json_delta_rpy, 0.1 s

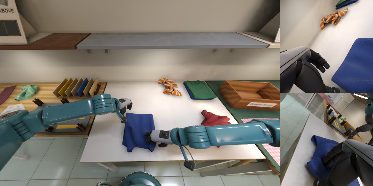R 307 -78 819, 4 11 -99, 38 92 12, 43, tips 15 17 125, 21 76 125, 4 74 125. L 458 72 868, 0 0 -100, -90 43 0, 52, tips 15 -13 124, 21 -80 125, 4 -80 125. Base. Head -1 46. Camera 158 -1 1339, 70 -1 -72, -2 -100 0

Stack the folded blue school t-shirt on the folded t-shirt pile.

{"right": {"position": {"x": 0.1, "y": -0.3, "z": 0.4}, "rotation": {"roll": -0.4, "pitch": 0.1, "yaw": 0.0}, "grip": 0.46}}
